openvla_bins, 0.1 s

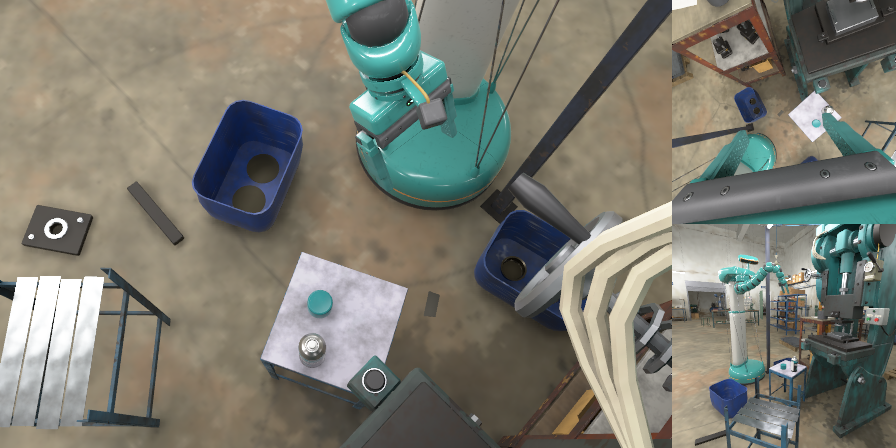R 104 -91 729, 30 57 77, -75 64 -17, 102. Camera 1891, 4 -36 -93

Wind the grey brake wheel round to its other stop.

120 127 113 103 121 107 229
